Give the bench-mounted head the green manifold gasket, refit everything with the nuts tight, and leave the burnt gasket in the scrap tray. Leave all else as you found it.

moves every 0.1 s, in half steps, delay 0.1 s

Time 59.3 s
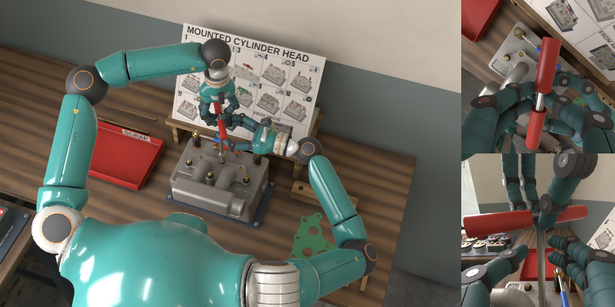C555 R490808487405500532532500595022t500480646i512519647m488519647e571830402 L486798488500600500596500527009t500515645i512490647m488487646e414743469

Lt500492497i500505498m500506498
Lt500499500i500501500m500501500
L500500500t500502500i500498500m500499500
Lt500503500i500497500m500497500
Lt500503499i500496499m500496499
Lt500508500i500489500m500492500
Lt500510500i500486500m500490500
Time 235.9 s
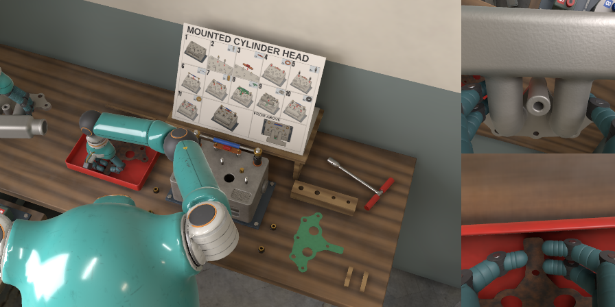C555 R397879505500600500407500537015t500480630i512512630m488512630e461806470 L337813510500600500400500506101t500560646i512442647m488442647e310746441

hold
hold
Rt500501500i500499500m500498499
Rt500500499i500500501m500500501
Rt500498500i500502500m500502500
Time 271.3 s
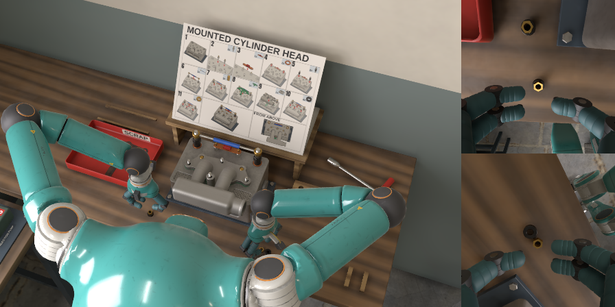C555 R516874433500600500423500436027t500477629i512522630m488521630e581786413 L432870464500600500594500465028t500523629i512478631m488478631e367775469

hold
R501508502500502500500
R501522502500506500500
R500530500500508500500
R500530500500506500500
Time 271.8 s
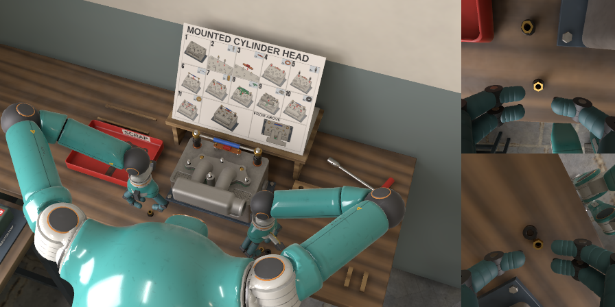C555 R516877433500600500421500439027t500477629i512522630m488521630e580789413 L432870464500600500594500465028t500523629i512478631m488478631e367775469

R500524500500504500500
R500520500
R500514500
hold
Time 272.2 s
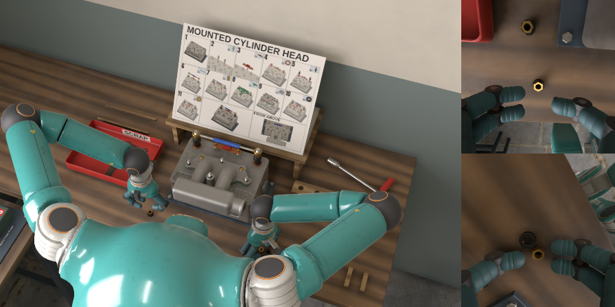C555 R516882433500600500419500441027t500477629i512522630m488521630e580792413 L432870464500600500594500465028t500523629i512478631m488478631e367775469

hold
R500500500t500504500i500495500m500495500
R500498500
R500496500
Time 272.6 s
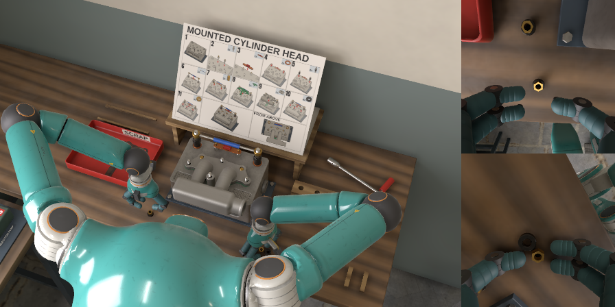C555 R516882433500600500419500441021t500480629i512519630m488518630e580792413 L432870464500600500594500465028t500523629i512478631m488478631e367775469

Rt500503500i500495500m500495500
Rt500503500i500496500m500495500
Rt500503500i500496500
Rt500503500i500496500m500495500
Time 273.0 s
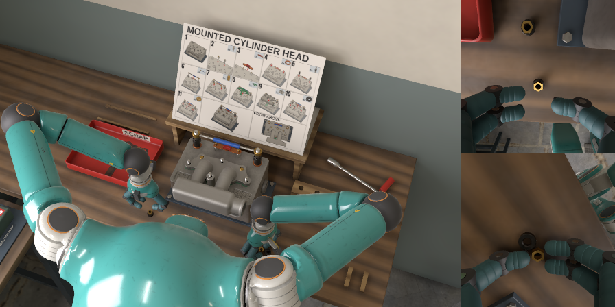C555 R516881433500600500419500441013t500483629i512514630m488513630e580792413 L432870464500600500594500465028t500523629i512478631m488478631e367775469

Rt500504500i500496500m500495500
Rt500504500i500496500m500495500
Rt500504500i500495500m500495500
Rt500504500m500495500
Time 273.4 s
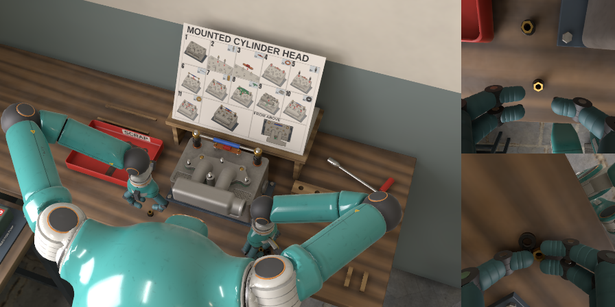C555 R516881433500600500419500441004t500487630i512510630m488508630e580792413 L432870464500600500594500465028t500523629i512478631m488478631e367775469

Rt500504500i500495500
Rt500501499i500500499m500500499
R500502500t500502497i500498498m500498498
hold
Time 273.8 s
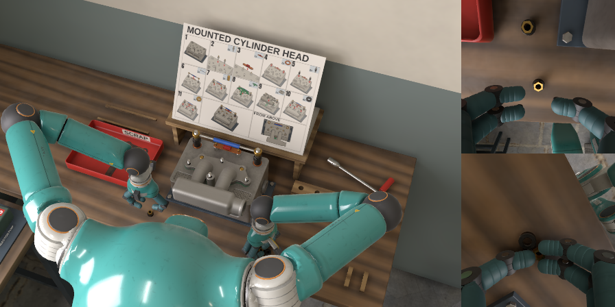C555 R516881433500600500419500441003t500488629i512509631m488507631e580792413 L432870464500600500594500465028t500523629i512478631m488478631e367775469

Rt500503498i500496498m500496498
Ri500497499
hold
R500500500
R500494500
R500488500
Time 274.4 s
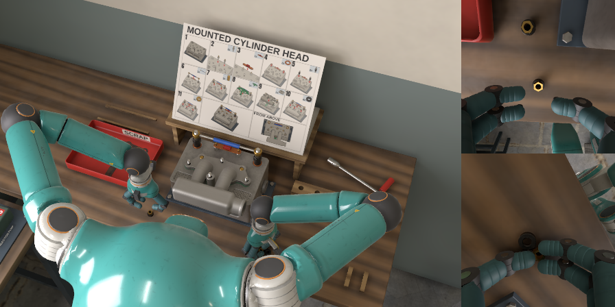C555 R516881433500600500419500441002t500488629i512509631m488507631e580792413 L432870464500600500594500465028t500523629i512478631m488478631e367775469

R500484500
R502484499
R506488498
R510492497
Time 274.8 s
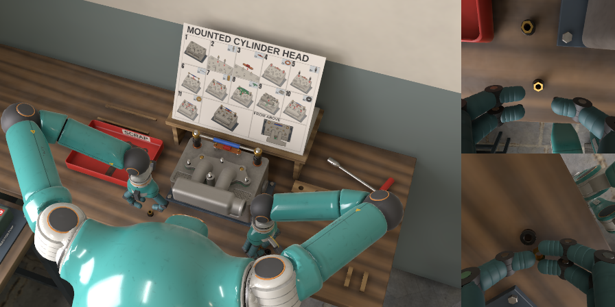C555 R516878433500600500419500441002t500488629i512509631m488507631e581789412 L432870464500600500594500465028t500523629i512478631m488478631e367775469

hold
R502498499
hold
hold
R510502497
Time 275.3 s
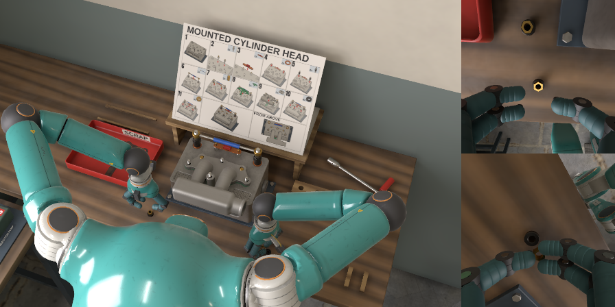C555 R517877433500600500419500441002t500488629i512509631m488507631e581789411 L432870464500600500594500465028t500523629i512478631m488478631e367775469

R517506495
R517508493t500503500i500496498
R511510495
R506510498
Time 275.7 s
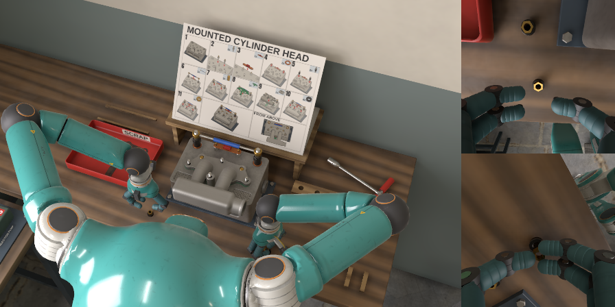C555 R520878432500600500419500441002t500488629i512509631m488506631e583789409 L432870464500600500594500465028t500523629i512478631m488478631e367775469

R502510501
R500508500
R500506500
hold
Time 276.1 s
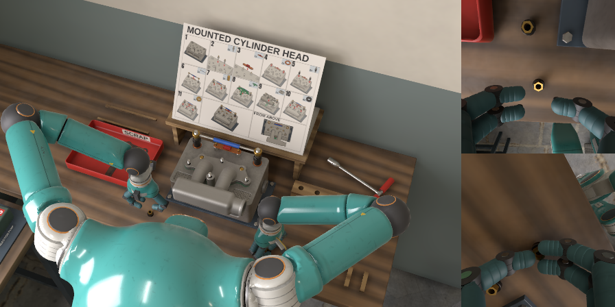C555 R520879431500600500420500441002t500488629i512508631m488506631e583789409 L432870464500600500594500465028t500523629i512478631m488478631e367775469

hold
Rt500501500i500498499m500498499
Rt500500501i500499500m500499500
Rt500498500i500501500m500502500
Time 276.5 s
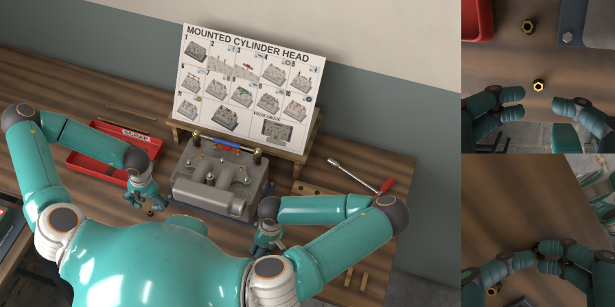C555 R520879432500600500420500441002t500488629i512509631m488507631e583789409 L432870464500600500594500465028t500523629i512478631m488478631e367775469

Rt500497500i500503500m500503500
Rt500495500i500505500m500505500
Rt500492500i500510500m500512500
Rt500491501i500511500m500513500
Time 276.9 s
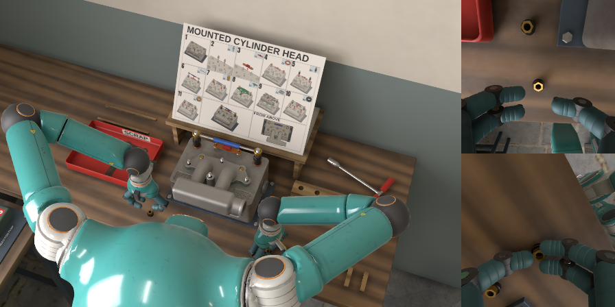C555 R521880431500600500419500441009t500485629i512512631m488510631e583790409 L432870464500600500594500465028t500523629i512478631m488478631e367775469

Rt500494500m500510500
hold
hold
hold
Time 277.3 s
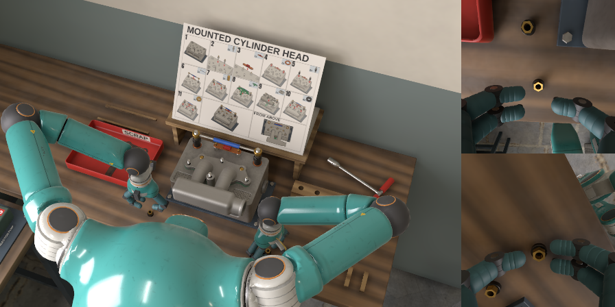C555 R521880432500600500419500441027t500477629i512522631m488521631e583790409 L432870464500600500594500465028t500523629i512478631m488478631e367775469

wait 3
R499504498 L500518500
R499508496 L500536500
L500542500
R500502500 L500538500
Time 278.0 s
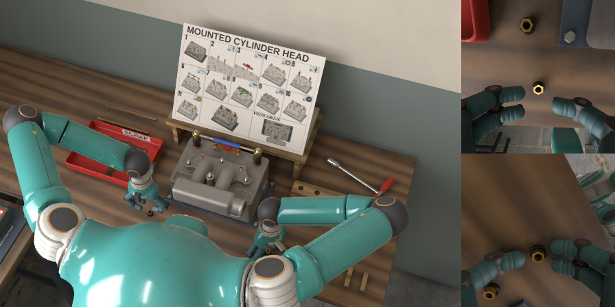C555 R520881431500600500419500441027t500477629i512522631m488521631e583790409 L432875464500600500594500465028t500523629i512478631m488478631e368779470

L500532500
L500526500
L500514500
hold
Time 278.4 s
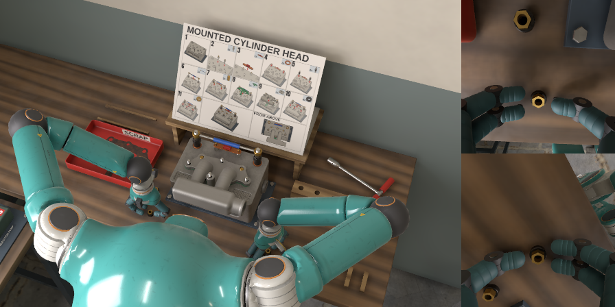C555 R520881431500600500419500441027t500477629i512522631m488521631e583790409 L432882464500600500594500465028t500523629i512478631m488478631e369783470

hold
Rt500505500i500495499m500495499
Rt500506500
Ri500495500m500495500
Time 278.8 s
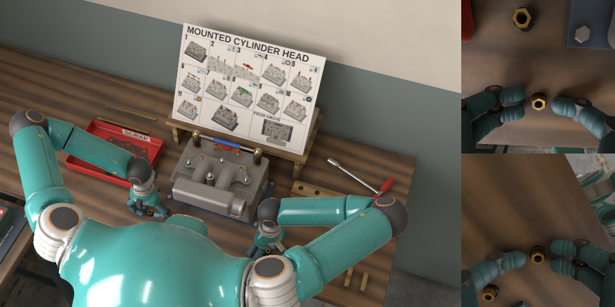C555 R520881431500600500419500441021t500481629i512519631m488519630e583790409 L432882463500600500594500465028t500523629i512478631m488478631e369783470

Rt500503500i500495500m500495500
Rt500502500i500495500m500495500
Rt500502500i500495500m500495500
Rt500503500i500495500m500495500
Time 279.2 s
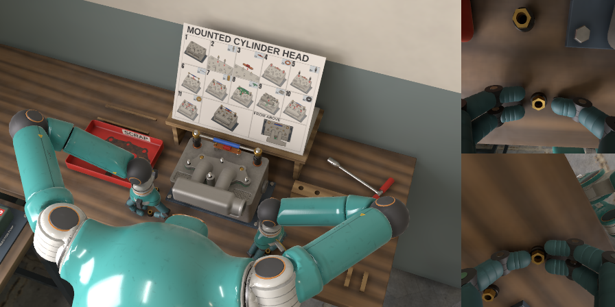C555 R520881431500600500419500441012t500484629i512513631m488513630e583790409 L432882464500600500594500465028t500523629i512478631m488478631e369783470

Rt500504500i500495500m500495500
Rt500499500i500499500m500499500
Rt500501498i500498498m500498498
R500502500t500504497i500496497m500497497
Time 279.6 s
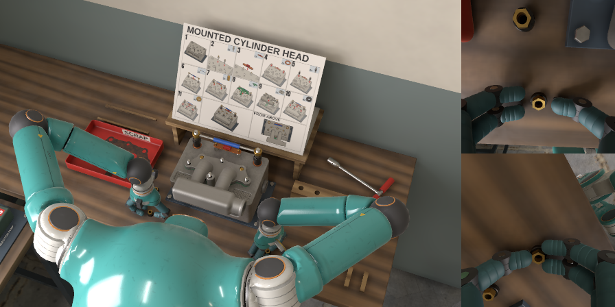C555 R520881431500600500419500441010t500484630i512512631m488511631e583790409 L432882464500600500594500465028t500523629i512478631m488478631e369783470

Rt500506496i500495497m500496497
Rt500506497
Rt500507497i500494497m500495498
hold
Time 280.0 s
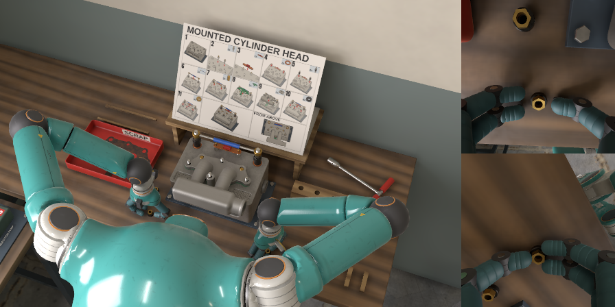C555 R520881431500600500419500441010t500485629i512512631m488511630e583790409 L432882464500600500594500465028t500523629i512478631m488478631e369783470

hold
R500482500
R500464500
R501456502
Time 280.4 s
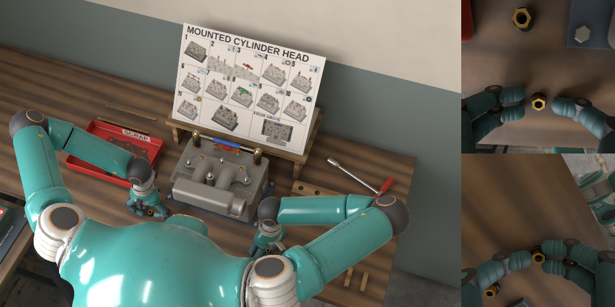C555 R520876431500600500419500441010t500485629i512512631m488511631e583788408 L432882464500600500594500465028t500523629i512478631m488478631e369783470

R500458500
R499458502500498500500
R496454509500492500500
R492444523499478498500
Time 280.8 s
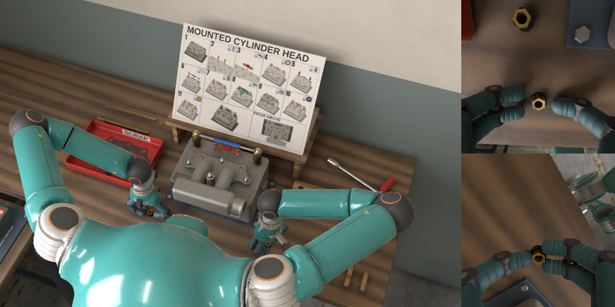C555 R520868432500600500421500439010t500485629i512512631m488511631e584782408 L432882464500600500594500465028t500523629i512478631m488478631e369783470

R488434537499462498500
R484426546500452500500
R483420551500448500500
R482420553499448498500e476448524
